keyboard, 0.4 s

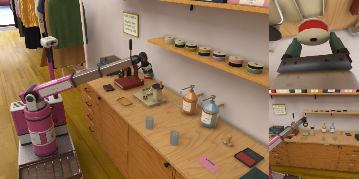R 126 772 1841, 30 93 19, -54 0 84, 83. Camera 983, 0 45 89, 100 0 0

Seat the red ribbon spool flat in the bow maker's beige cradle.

> d6 f81 s1 x7
